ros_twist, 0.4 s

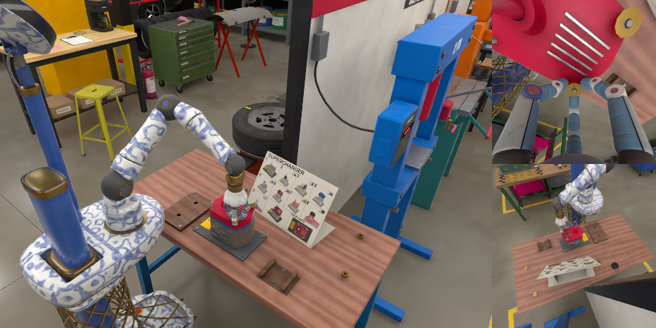R 331 -327 177, 0 0 -100, 5 -100 0, 23, tips 0 -19 148, 17 10 148, -16 10 148. Base. Camera -464 -991 1124, 66 51 -55, 61 -79 0

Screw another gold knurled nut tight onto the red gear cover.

twist: {linear: {x: 0.000, y: 0.000, z: 0.000}, angular: {x: 0.00, y: 0.00, z: 0.00}}
gripper: {position: 0.005}
thumb: {thumb_x: 0.000, thumb_y: 0.030, thumb_z: -0.019}
index: {index_x: -0.038, index_y: -0.021, index_z: -0.025}
middle: {middle_x: 0.033, middle_y: -0.021, middle_z: -0.026}
cmd_vel: {linear: {x: 0.000, y: 0.000}, angular: {z: 0.000}}
